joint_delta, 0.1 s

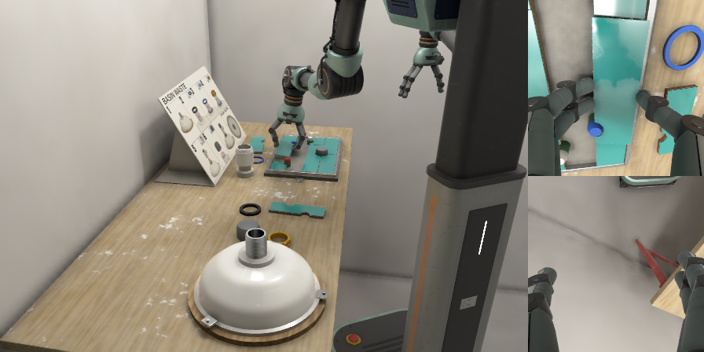R joints 6 0 109 0 -115 -90, 432 -237 203, 0 0 -100, 0 100 0, 126, tips 0 -75 146, 12 74 147, -12 74 147. L joints 13 -5 69 -12 -78 -116, 503 227 45, 8 12 -99, 48 86 15, 43, tips 0 30 145, 12 -30 146, -12 -30 146. Torso joints 881. Base. Camera -888 765 643, 86 -28 -43, -32 -95 -1

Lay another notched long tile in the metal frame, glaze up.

Rt500500500i500500500m500500500 L502501484500513503485t500488497i500510498m500510498 B500500500
